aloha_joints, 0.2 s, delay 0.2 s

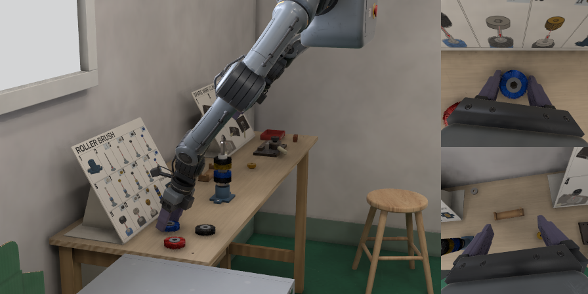R joints 26 73 -72 127 -11 -50 -90, 401 -279 235, 60 6 -80, 9 -100 0, 94. L joints 23 50 -73 84 -17 -30 -102, 422 309 19, 38 -7 -92, -18 -98 0, 56. Torso joints 616. Base. Camera -328 1934 709, 33 -91 -25, -94 -34 0
[0.406, 0.878, -1.267, 1.459, -0.295, -0.516, -1.772, 0.59, 0.461, 1.275, -1.256, 2.224, -0.197, -0.880, -1.572, 1.00, 0.616, 0.000, 0.000, 0.000]

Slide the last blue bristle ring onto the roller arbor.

[0.430, 0.959, -1.233, 1.650, -0.403, -0.600, -1.704, 0.49, 0.461, 1.276, -1.255, 2.224, -0.197, -0.879, -1.572, 1.00, 0.616, 0.000, 0.000, 0.000]
